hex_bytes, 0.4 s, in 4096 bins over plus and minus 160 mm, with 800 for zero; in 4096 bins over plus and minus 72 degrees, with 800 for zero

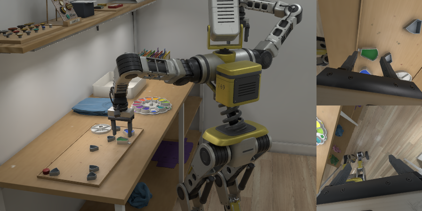R 424 434 2085, 0 100 0, 88 0 47, 110. L -183 751 1597, 0 100 0, -95 0 31, 66. Base. Camera 1588, -1 36 93, 100 2 0

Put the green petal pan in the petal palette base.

80080080080080080000080E8028F87FF7FF80F669800800800
